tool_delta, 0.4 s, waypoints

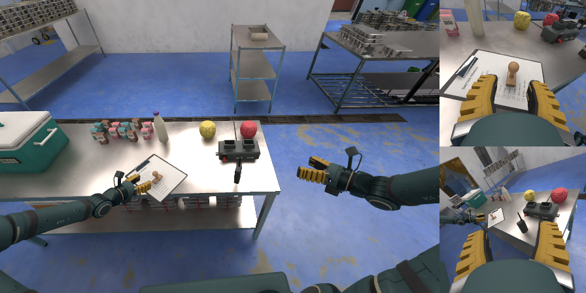R 281 463 369, -71 26 65, 70 26 66, 70. L -349 693 464, 45 41 79, 87 1 -50, 49. Camera 772, 0 71 70, 100 0 0

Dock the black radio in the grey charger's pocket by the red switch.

R459519584514481480499 L510500439499500500536
